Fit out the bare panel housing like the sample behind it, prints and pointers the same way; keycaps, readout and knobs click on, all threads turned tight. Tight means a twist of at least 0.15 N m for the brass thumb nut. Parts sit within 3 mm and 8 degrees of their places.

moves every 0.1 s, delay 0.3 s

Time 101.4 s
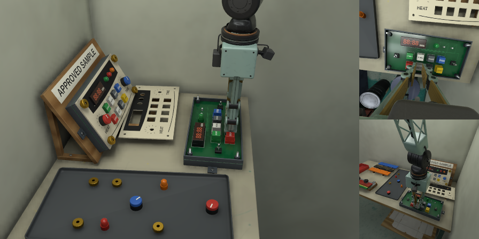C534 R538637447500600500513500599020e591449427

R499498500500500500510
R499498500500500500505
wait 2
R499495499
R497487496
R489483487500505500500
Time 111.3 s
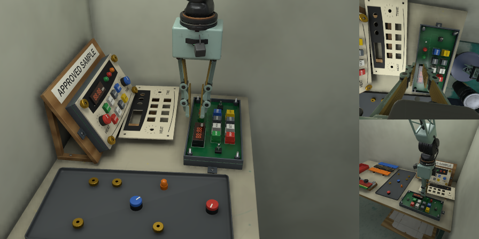C534 R513630451500600501599500487026e584454426

R479500443
R480500444
R482501447
R483503454
R487508464
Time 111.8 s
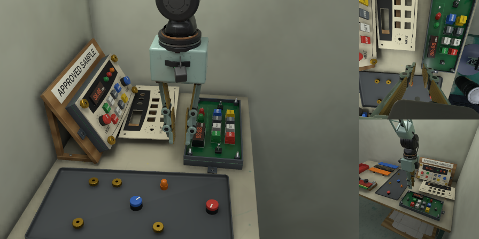C534 R502630421501600501599500487026e578456408

R490513475
R495513487
R498511494
R500505499
hold
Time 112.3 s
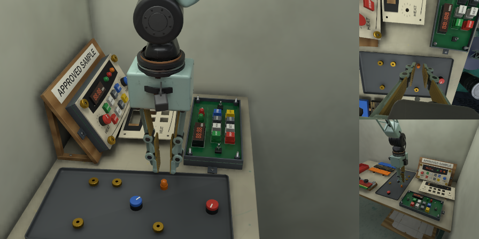C534 R494633399501600501599499487026e572461395

R500500501
hold
R500502500
R501507500
R501513500
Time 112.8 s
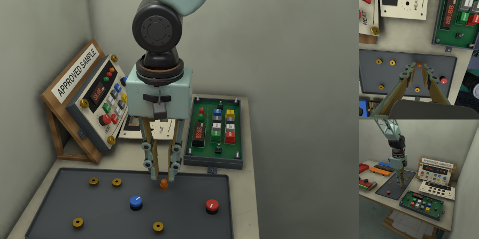C534 R493635398500600500599500487026e571462395

R500514500
R500511500
R500507500
R500504500
hold
